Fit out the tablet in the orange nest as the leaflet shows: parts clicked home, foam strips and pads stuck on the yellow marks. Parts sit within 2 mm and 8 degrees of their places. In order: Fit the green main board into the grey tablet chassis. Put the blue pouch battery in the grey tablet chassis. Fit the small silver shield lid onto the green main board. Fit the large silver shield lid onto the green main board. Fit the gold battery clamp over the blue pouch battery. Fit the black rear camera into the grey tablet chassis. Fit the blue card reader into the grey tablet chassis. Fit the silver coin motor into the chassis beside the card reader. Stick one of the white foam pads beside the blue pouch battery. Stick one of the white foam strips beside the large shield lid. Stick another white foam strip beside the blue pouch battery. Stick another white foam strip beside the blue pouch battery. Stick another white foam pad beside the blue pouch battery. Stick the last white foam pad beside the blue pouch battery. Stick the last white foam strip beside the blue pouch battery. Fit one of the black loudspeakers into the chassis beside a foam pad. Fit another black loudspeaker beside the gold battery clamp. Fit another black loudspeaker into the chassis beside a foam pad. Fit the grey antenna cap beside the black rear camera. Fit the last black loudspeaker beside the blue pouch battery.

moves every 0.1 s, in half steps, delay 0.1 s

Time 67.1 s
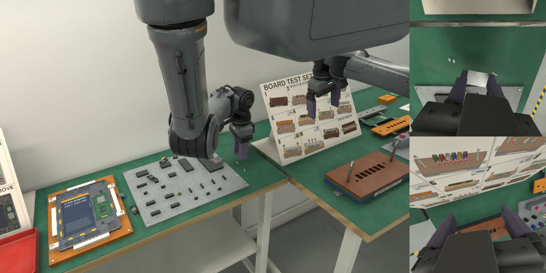C530 R598610469518598510589480542094e629566384 L521643454500600500529500404041e489576374

L394500446500494503500
L394500446498494501500
L395500447500494500500
L397502446501494502500
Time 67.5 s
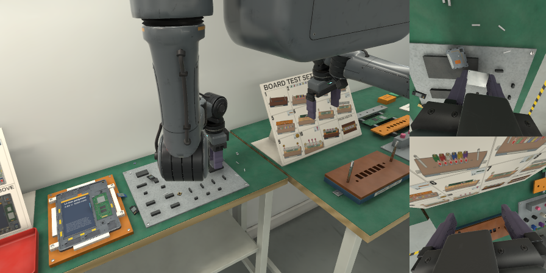C530 R598610469518598510589480542094e629566384 L498643442499600500534500406041e485578358

L395500444500494503500
L394500446
L396500449498494501500
L396500449500494503500
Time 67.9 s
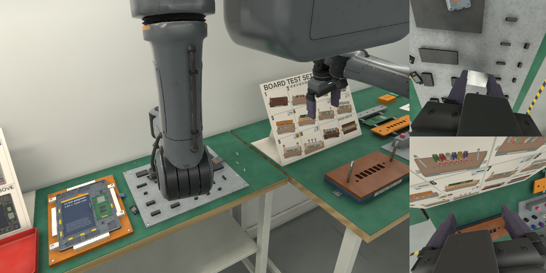C530 R598610469518598510589480542094e629566384 L474643430499600500537501407041e486577347

L397500446500494503500
L394500446498494501500
L397500446498494501500
L397500446500494503500
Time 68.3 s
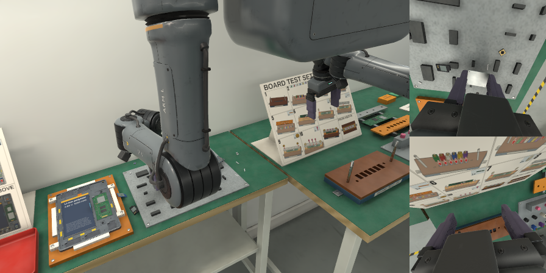C530 R598610469518598510589480542094e629566384 L451643418498600500542501409041e488577345

L395502447500494503500
L395508447
L399512449500498500500
L421512459500498500500
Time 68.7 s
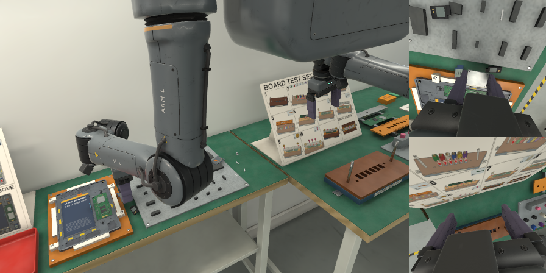C530 R598610469518598510589480542094e630566384 L428644406497600500545501411041e482577346

L447512471
L474508488
hold
hold
